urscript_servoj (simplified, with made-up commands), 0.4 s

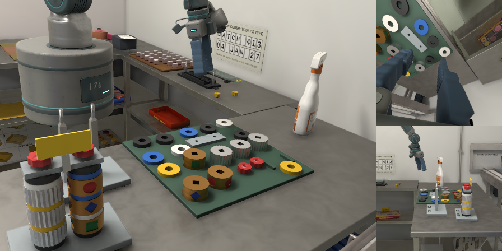R joints -6 27 115 12 25 -17, 567 79 211, 22 11 -97, -22 97 6, 56. Torso joints 249. Camera 1083 -844 477, -48 78 -41, 83 55 7
servoj([-0.1059, 0.4631, 2.0051, 0.2094, 0.4428, -0.2929])
rq_move(96)
set_torso([0.249])

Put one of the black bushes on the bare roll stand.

servoj([-0.0804, 0.5518, 2.0828, 0.9492, 0.2072, -1.1359])
